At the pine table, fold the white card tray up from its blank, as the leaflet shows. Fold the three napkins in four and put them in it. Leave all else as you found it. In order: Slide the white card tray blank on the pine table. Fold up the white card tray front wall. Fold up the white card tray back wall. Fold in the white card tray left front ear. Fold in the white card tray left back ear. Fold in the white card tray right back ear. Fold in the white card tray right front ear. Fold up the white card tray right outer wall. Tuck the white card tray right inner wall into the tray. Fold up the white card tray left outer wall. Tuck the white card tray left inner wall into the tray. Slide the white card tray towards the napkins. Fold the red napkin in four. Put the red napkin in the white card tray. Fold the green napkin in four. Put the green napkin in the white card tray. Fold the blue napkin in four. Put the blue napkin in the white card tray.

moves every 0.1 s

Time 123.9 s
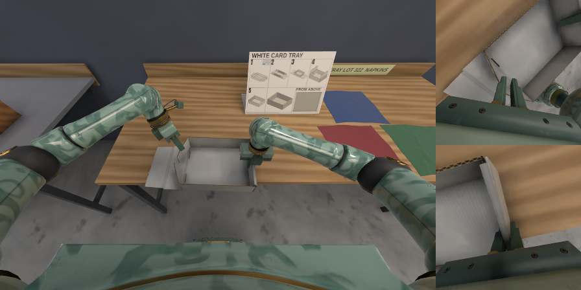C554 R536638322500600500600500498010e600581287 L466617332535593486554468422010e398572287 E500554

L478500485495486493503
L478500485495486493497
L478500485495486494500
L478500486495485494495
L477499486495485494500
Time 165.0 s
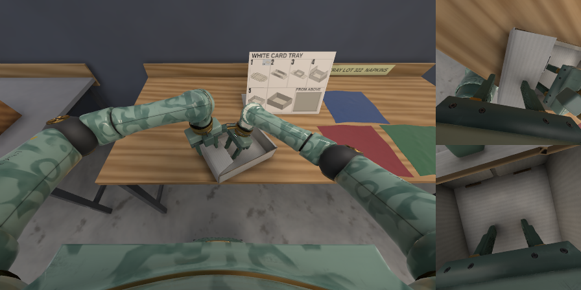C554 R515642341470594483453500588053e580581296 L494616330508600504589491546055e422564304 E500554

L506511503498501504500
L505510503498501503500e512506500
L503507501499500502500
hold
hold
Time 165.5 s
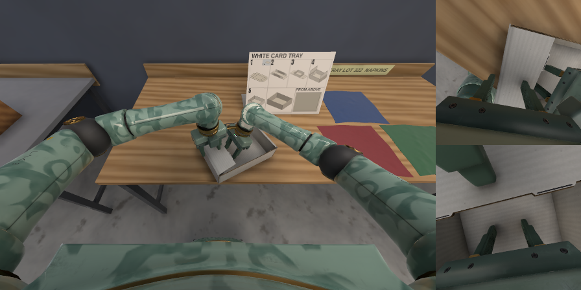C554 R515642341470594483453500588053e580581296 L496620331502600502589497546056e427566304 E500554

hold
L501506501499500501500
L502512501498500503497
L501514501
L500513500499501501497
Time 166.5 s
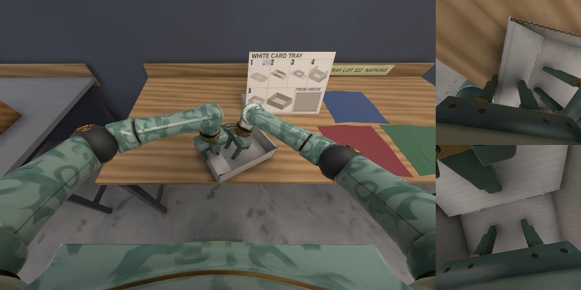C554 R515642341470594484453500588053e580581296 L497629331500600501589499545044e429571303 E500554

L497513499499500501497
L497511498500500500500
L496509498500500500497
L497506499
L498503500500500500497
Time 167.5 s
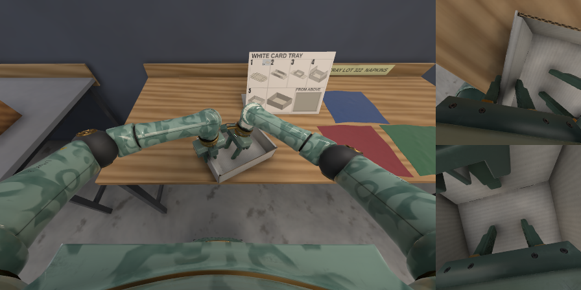C554 R515642341470594484453500588053e580581296 L495634330500600501589500545031e428573301 E500554

L500502501498500503500
L500504501498500505507
L500507500498500505500
L499509500498500505500
L498510499498500504500
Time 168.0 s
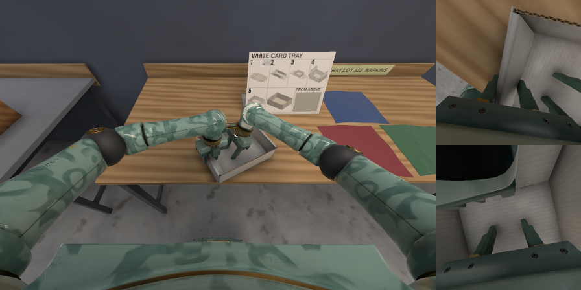C554 R515642341470594484453500588053e580581296 L495637330492600497589509545040e434573302 E500554

L497510499498500502493
L497507499
R499505499 L496505498500500500493
L495504497500500499500
L495504497500500499493
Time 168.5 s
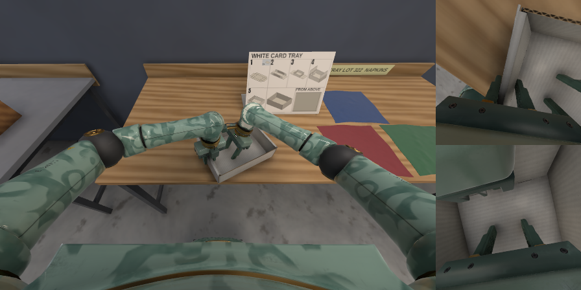C554 R515642341470594483453500588053e579581296 L494638330494600497589507546030e432574302 E500554

L495504497501501499500
L495503497501501499493
L495503497500500498500
L495503498500500498493
hold
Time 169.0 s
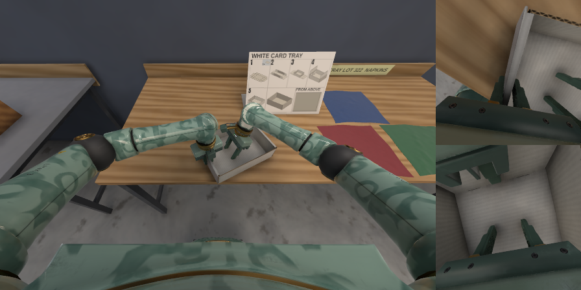C554 R515642341470594483453500588053e579581296 L493638329501600501589498546018e426575300 E500554

L497503499499501502493
hold
hold
hold
L498503499499500502494
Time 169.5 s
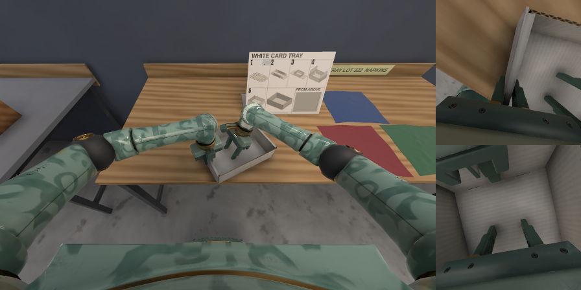C554 R515642341470594484453500588053e579581296 L493638329501600501589499546014e426575300 E500554

L499502500499500502510
L502501501498501503509
L504499502498501504500
L503496502
L500495500500500501493
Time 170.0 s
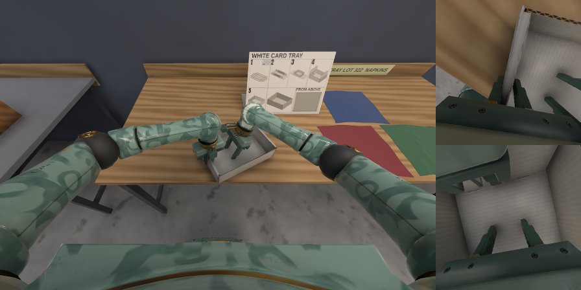C554 R515642341470594484453500588053e580581296 L493637330498600499589502545020e429574301 E500554

L499496499500500500500
L498497499500500500493
L498497498500500499500
L498497499500500499495
hold
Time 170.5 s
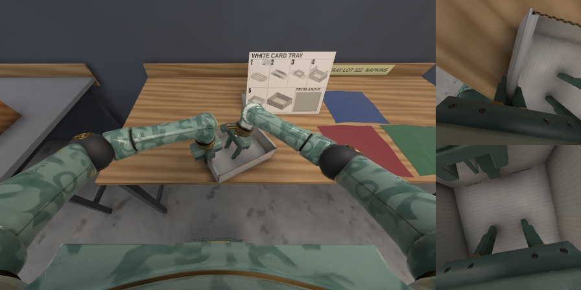C554 R515642341470594484453500588053e580581296 L492637329501600500589499546009e426575300 E500554

L500497500
hold
hold
L500498500500501502500
L499499499499501503500
L499500499
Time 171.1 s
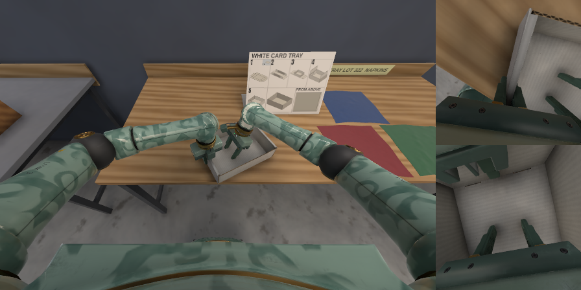C554 R515642341470594484453500588053e580581296 L492637329499600500589501546009e427574300 E500554

L499502499499500503500
L499502499
L499503499
hold
L499504499
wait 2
L499504499499500502504
L500504500
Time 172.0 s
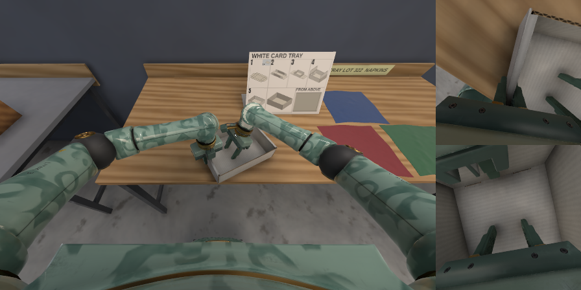C554 R515642341470594484453500588053e580581296 L492637329499600500589501546009e427574300 E500554

L500505500
L501503500500501501500
hold
L500502500500500500497
hold
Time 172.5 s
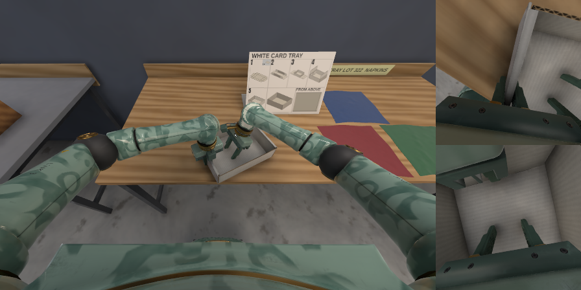C554 R515642341470594484453500588053e580581296 L492639329498600499589502545012e428575300 E500554

hold
L501501501500500500497
hold
hold
hold
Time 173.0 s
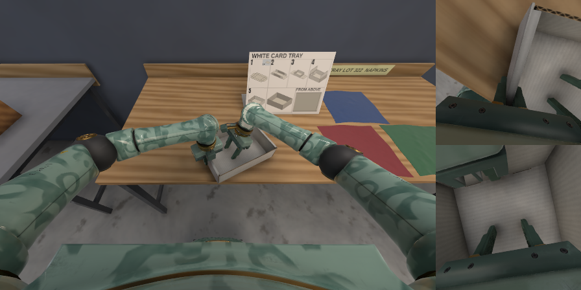C554 R515642341470594484453500588053e580581296 L493639329499600500589501546010e427575300 E500554

L501500501500500500505
L501499501500500499517
L500498500
L500497500
L500497500
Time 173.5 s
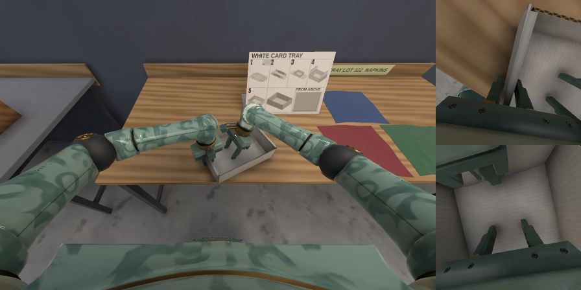C554 R515642341470594484453500588053e580581296 L493638329500600500589500546026e427575300 E500554

hold
hold
hold
L500484500
L500469501500500500497
L500465501
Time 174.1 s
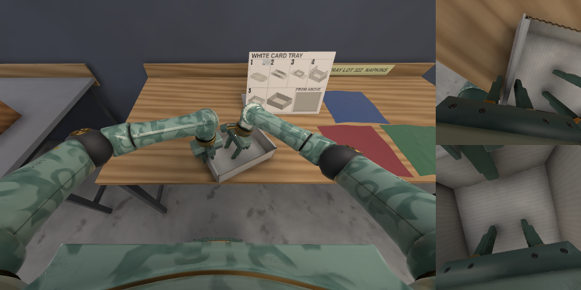C554 R515642341470594484453500588053e580581296 L493631329500600500589500546023e426571301 E500554

L500468500500500500493e497484507
L500478500
L500490500499500500494
L500498500
L500502500500500500497
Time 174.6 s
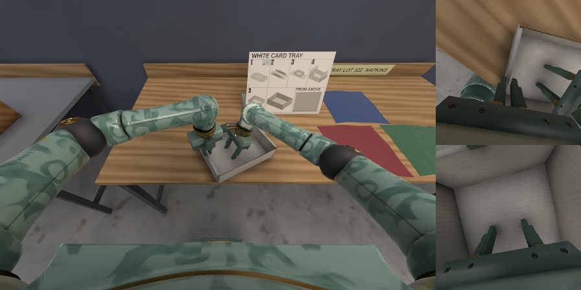C554 R515642341470594484453500588053e580581296 L493621329500600500589500546010e424566304 E500554

L500504500
L500506500500500500497
L500507500
L500506500
L500507500
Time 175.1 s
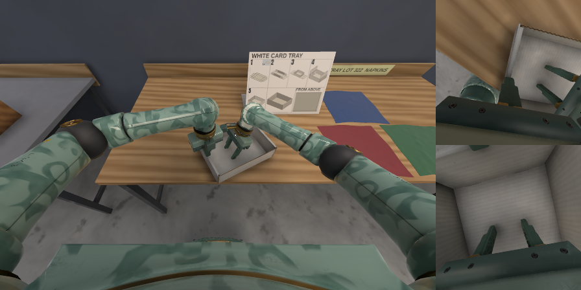C554 R515642341470594484453500588053e580581296 L493623329500600501589499546000e425567303 E500554

L500509500
L499510499
L499511499
L499512499
hold
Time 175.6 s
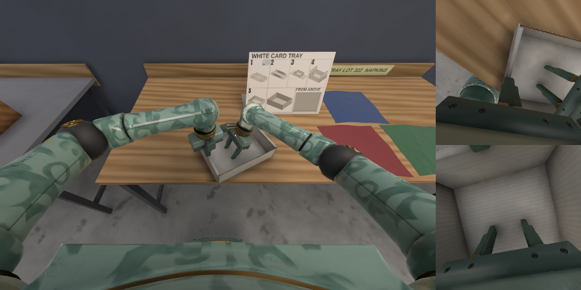C554 R515642342470594484453500588053e579581296 L493623330500600501589499546000e425567303 E500554

hold
hold
R500499498 L499501499
R501492499500502500497 L499490499499500501507
R506481502500508499500 L497480499
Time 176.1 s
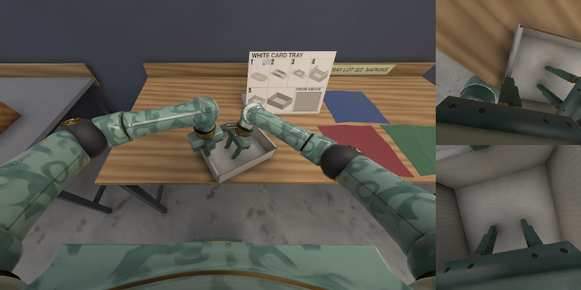C554 R516641340470594484454500589050e581580295 L493622329500600500589500546004e425566303 E500554

R511472504499515497500 L494474498500500500505
R514470505498518496500 L490476498
R514472507498518496496 L487480499500501500507
R514474507498518496500 L484483499501504500500
R514477506498518495496 L480485498502506500506e481495495
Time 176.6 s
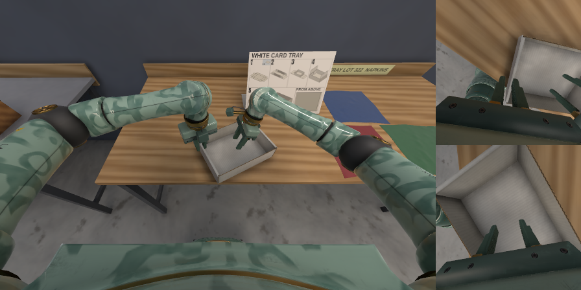C554 R522627344472596491482504598046e590572297 L488611328500600501590500544015e418558304 E500554

R513484505498517495500 L475489498503508501500
R512491506498517496500 L472493499503509501506
R513494507498518496500 L470494500503510501500
R512495506498518496496 L469494499503510501506
R512494506499518496500 L469494498503509501500
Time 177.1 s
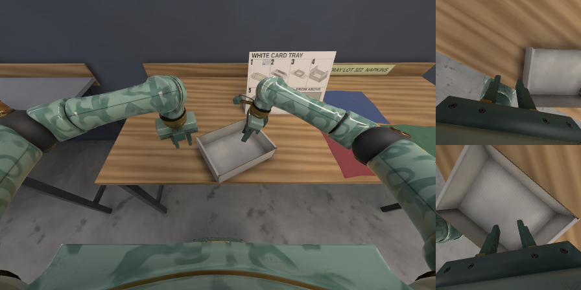C554 R530620348479598497520508598038e594567298 L471605328499600508596499527033e403556298 E500554

R513494506499518496500 L470494498503509501506
R514495506498518496500 L471494499503509501500e477502483
R514496506498518495496 L472495500503509501506
R515499507498517495500 L473495499503509501500
R516500508498517496500 L474494499503508501505
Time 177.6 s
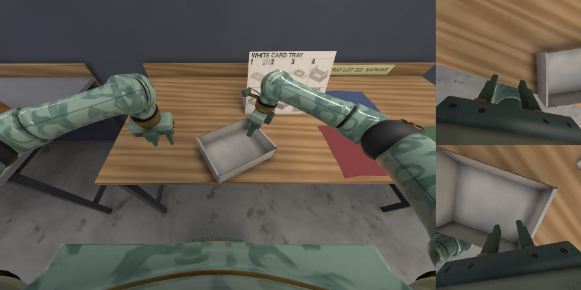C554 R538618352487599500553507584034e596562299 L455602327500599514600499509045e390556288 E500554

R517500508499518496500 L475495499503508501500
R517501508499518496500 L477495499503507501500
R516501508498518496500 L486497499501504501500
R516500508498518495496
R516502508499518495500 L500500500
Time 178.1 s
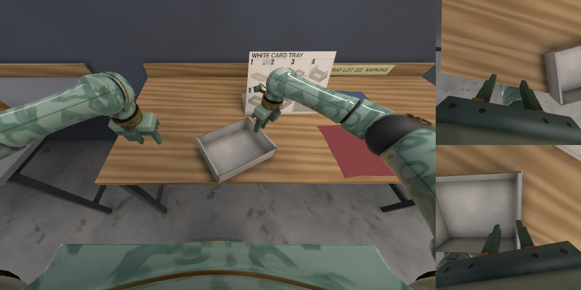C554 R547618357496600501579503561030e596560300 L446600327500598517600500499050e383555281 E500554

R515505507499516496500
R510517504499511498500
R505528502500505499500
R502521500
R500506499500500500500
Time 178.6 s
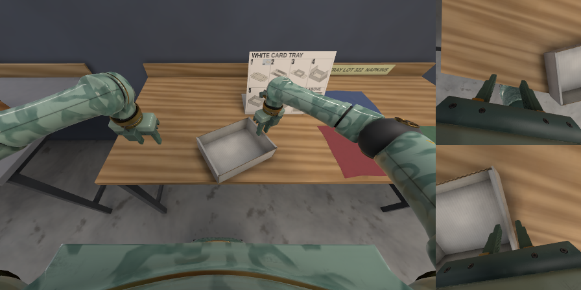C554 R552627359500600500589500546030e594563300 L446600327500598517600500499050e383555281 E500554

hold
hold
R499510500500500500496
R499519500
R500518499500500500496
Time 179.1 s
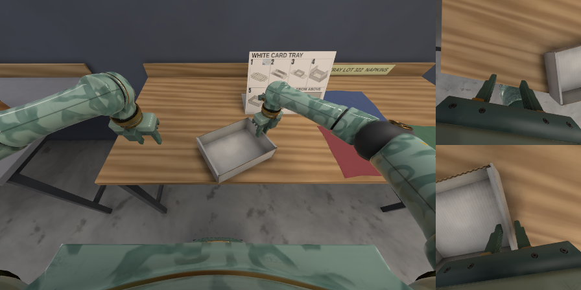C554 R551632359500600499589501546026e593565300 L446600327500598517600500499050e383555281 E500554

R500511499
R500506499500500500496
hold
hold
R500499500501500500496
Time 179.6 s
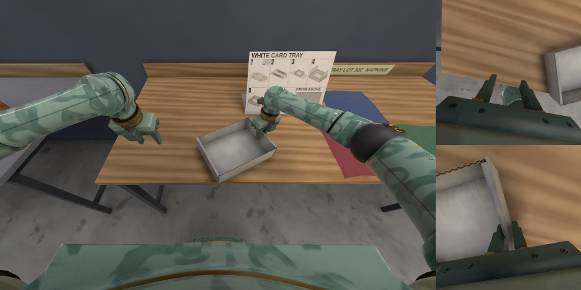C554 R551635359500600499589500546018e592566300 L446600327500598517600500499050e383555281 E500554

hold
R500499499500500500496
hold
R500500500500500500497
hold
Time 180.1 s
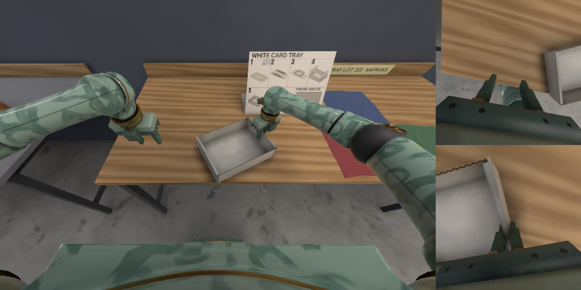C554 R551635359500600500589500546009e592566299 L446600327500598517600500499050e383555281 E500554

hold
hold
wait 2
R511499497500502500500
R522498493500504500500
R527498491500505501500
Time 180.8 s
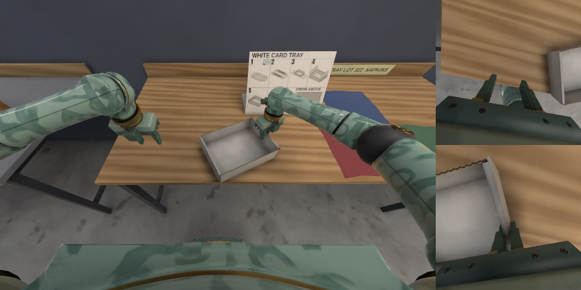C554 R555635358501600500590499544009e596566298 L446600327500599517600500499050e384555281 E500554

R528499491500505501500
R529499491500505500500
R529499491499506500500
R530499491499506500500
R531499490500506500500
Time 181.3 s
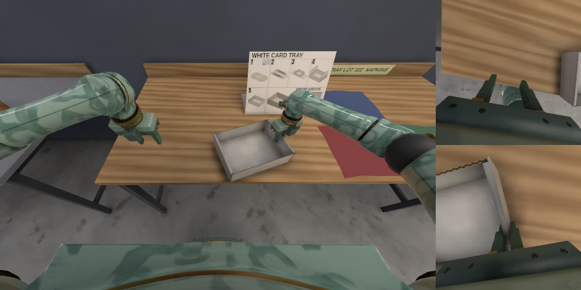C554 R572634353500600500594500533009e608565291 L446600327500599517600500499050e383555281 E500554

R531499489500506500500
R532500489500506500500
R532499489500506500500
R533499490500506500500
R533500489500506501500
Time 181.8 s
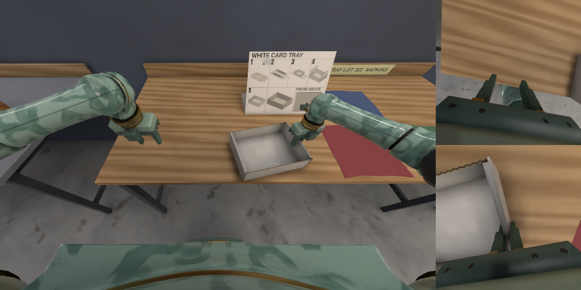C554 R590634347500600500597499522009e619563282 L446600327500599517600500499050e383555281 E500554

R533500489500506501500
R532499490500506500500
R531499490499506500500
R530499490499506500500
R529499491500506500500
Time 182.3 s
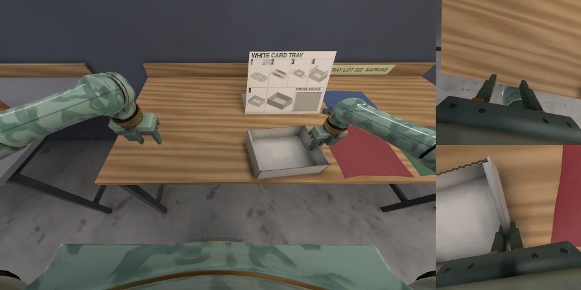C554 R608635342500600500599500511009e626560273 L446600327500599517600500499050e383555281 E500554

R528499491500506500500
R527499491500505500500
R527499491500505500500
R525499492500505500500
R515499495
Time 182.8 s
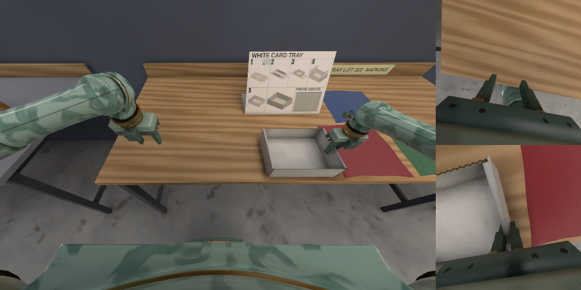C554 R623635337500600500600500500009e630558268 L446600327500598517600500499050e383555281 E500554

hold
hold
hold
hold
hold
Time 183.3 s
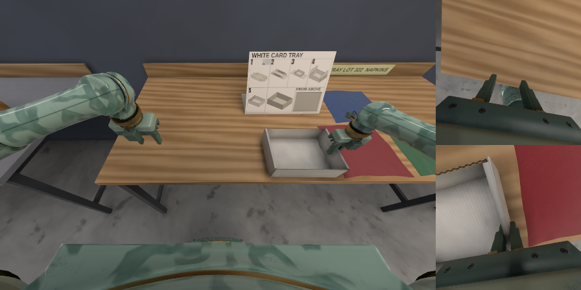C554 R624635337500600500600500500009e630558267 L446600327500598517600500499050e383555281 E500554

R500500499500500500515 L505500495499500500500
R500497499500500500517 L511500490498500500500
R500486499 L513499489498500500500
R499474500500500501505 L513499488498500500500
R498467500 L514500487497500500500
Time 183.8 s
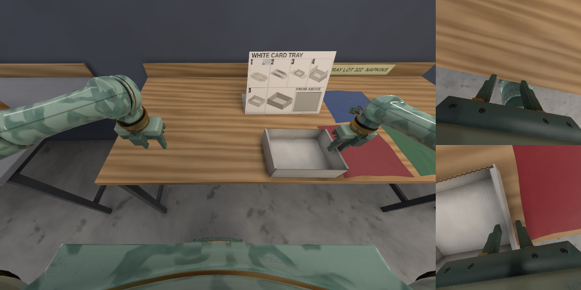C554 R624627337500600500600500500031e631556266 L452600322500599514600500500050e386554284 E500554

R495466499500500500505 L514500487497500500500
R488469499 L515500487497501500500
R481473500500500500504 L515499487497500500500
R472478501 L515499486496500500500
R464482501499500500503 L515500486496500500500
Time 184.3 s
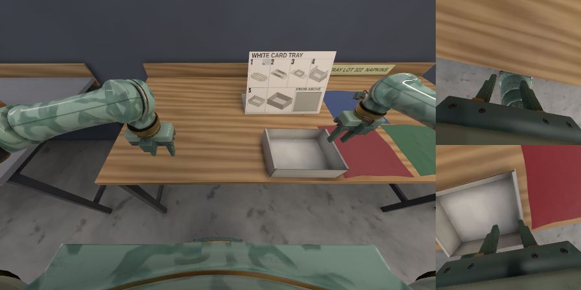C554 R613612337500600500600500500043e633551266 L460600315499600507600501499050e390553289 E500554

R460483501 L515500487497500500500
R460483501500500501504 L515500487497500499500
R462484501 L514499488497500499500e510503507
R464485500500500500503 L513499488497500500500
R465486500 L513500488
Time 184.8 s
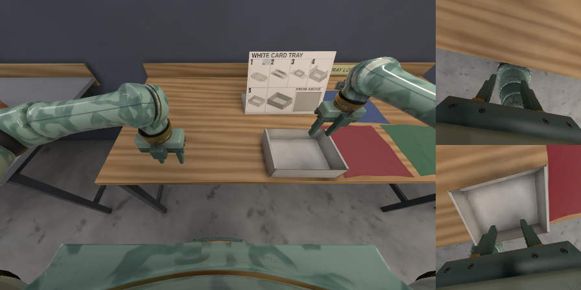C554 R592603337501600500600499500050e629549273 L468600308500600502600500500050e396553294 E500554

R468487500 L512500490498500500500
R482492500 L507499494
R494497500
hold
L500500499
hold
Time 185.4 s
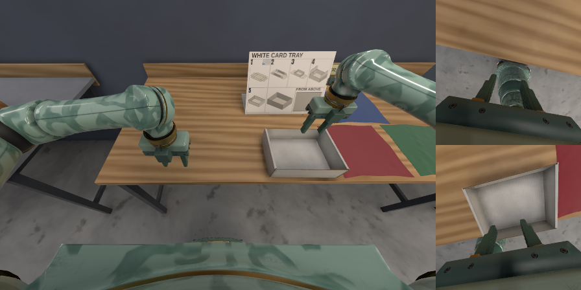C554 R585600338500600500600500500050e627548277 L471600306500600500600500499050e399553296 E500554

B500497500
B502490500
B503483500
B504477500
B506471500
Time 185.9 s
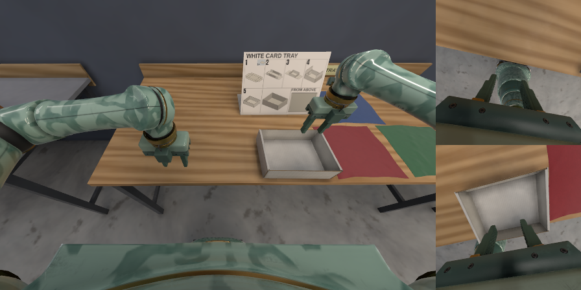C554 R586600338500600500600500500050e625548277 L471600306500600500600500499050e397553296 E500554

B507465500
B508459500
B508454499
B509450499
B510446500
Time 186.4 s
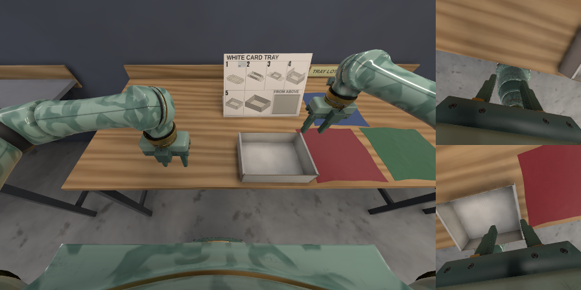C554 R586600338500600500600500500050e627548277 L471600306500600500600500499050e399553296 E500554

B511443500
B512440500
B512438500
B512436500
B512435499
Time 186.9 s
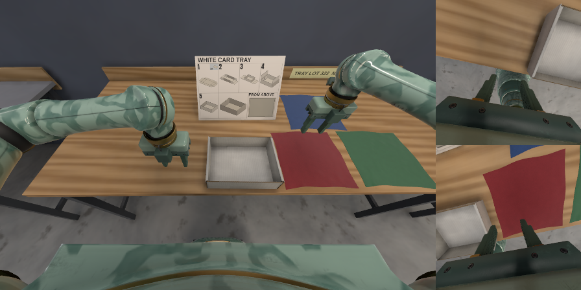C554 R586600338500600500600500500050e623548277 L471600306500600500600500499050e395553295 E500554

B512436499
B512437500
B512438500
B512440499
B511443499
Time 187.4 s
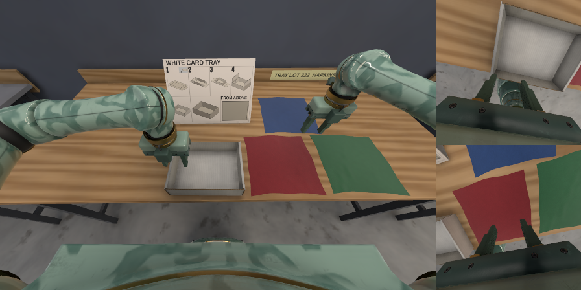C554 R585600338500600500600500500050e623548277 L471600306500600500600500499050e395553295 E500554

B510447500
B509451500
B508455500
B507461500
B507467500
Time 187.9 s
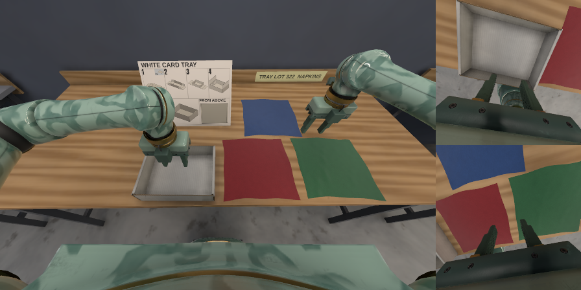C554 R585600338500600500600500500050e624548277 L470600306499600500600501499050e397553296 E500554

R499499499500500500500 B506472500
B504478500
B502485499
R499499499 B501492499
hold
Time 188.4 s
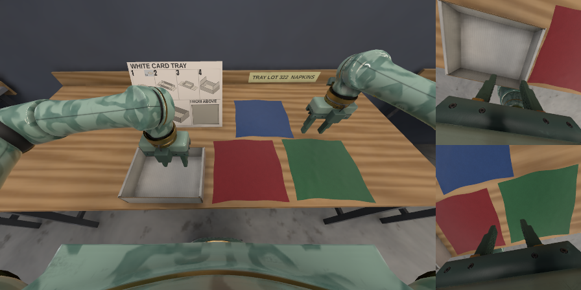C554 R586600338500600500600500500050e626548277 L470600306500600500600500499050e399553296 E500554

hold
hold
hold
hold
hold
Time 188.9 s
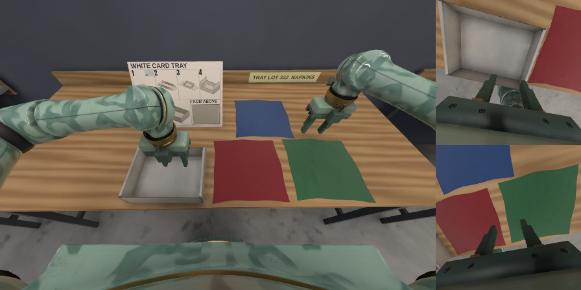C554 R586600338500600500600500500050e627548277 L471600306500600500600500499050e399553296 E500554

hold
R490506503 L512506497
R479512507 L525511495
R475515509 L530513495
R475514510500500500503 L530514495
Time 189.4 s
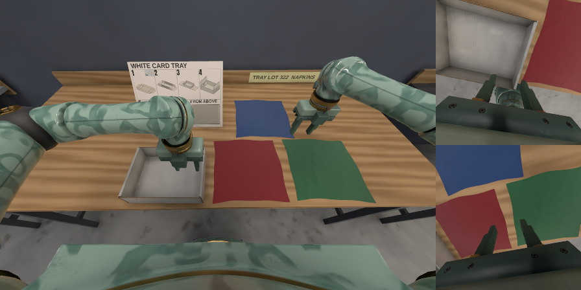C554 R577606341500600500600500500050e622551282 L481605304499600500600501499050e407555300 E500554

R474514509 L531514494e530515509
R473516509 L532515493500500499503
R472517510 L533516493
R472516510 L534516494
R471516510 L535516493e535515503
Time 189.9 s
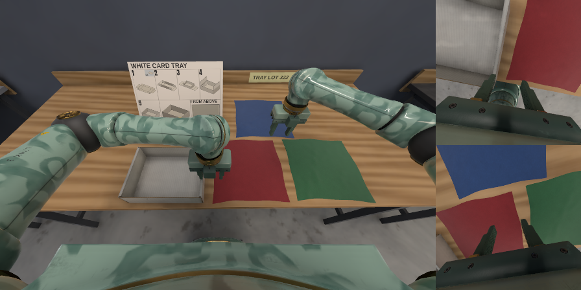C554 R562615346501600500600499500053e611557291 L499614301500600500600500500053e425563305 E500554

R470517510 L535516493e535516500
R470518511 L535517493e535515498
R470518511500500501503 L536516493e535514496
R470517510 L535516493e535513494
R471516510 L534516493500500500503e533513492
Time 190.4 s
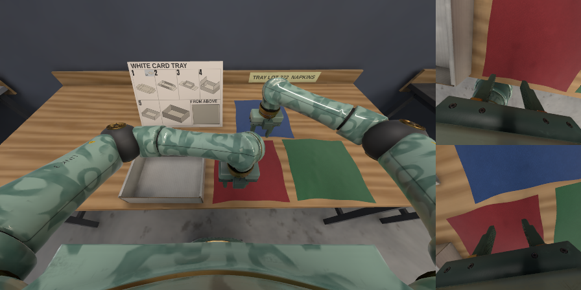C554 R545625352500600499600500500056e596563299 L519624297500600500600500500053e445570303 E500554

R473517510 L533516494
R475517509 L531516495501500499500
R480519507 L525518495
R486522505 L518521496
R492525503 L510526498
